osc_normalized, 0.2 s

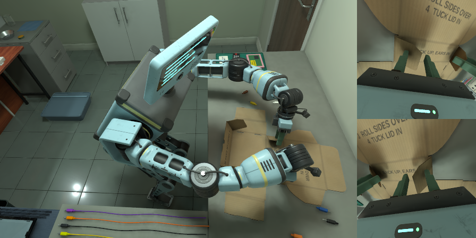R 678 -123 53, -5 27 -96, 10 -96 -28, 42. L 661 35 48, 2 -32 -95, 9 -94 33, 42. Base. Camera 503 -645 927, -28 59 -76, 94 33 -9

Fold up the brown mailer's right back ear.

[0.016, -0.134, 0.001, -0.253, 0.051, 0.012, 0.24, -0.017, 0.148, 0.019, 0.289, 0.107, -0.013, 0.24, 0.000, 0.000, 0.000]
